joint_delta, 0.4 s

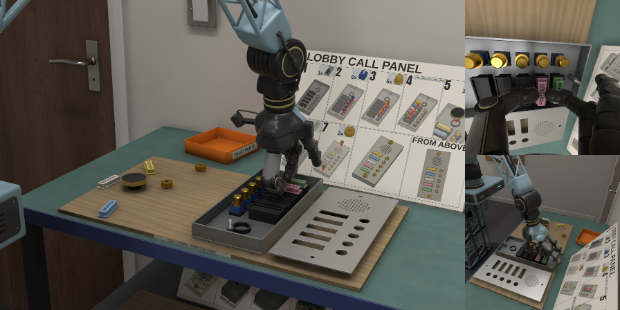R joints 39 39 13 106 -8 25 -22, 681 -318 50, 20 -1 -98, 98 -1 20, 8, tips 0 -17 158, 30 105 171, 0 14 160, -30 106 171. Torso joints 529. Camera -432 -747 557, 84 41 -35, 44 -90 1

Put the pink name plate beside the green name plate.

R478512483469492556514492t500502499i500500500m500496498r500500500
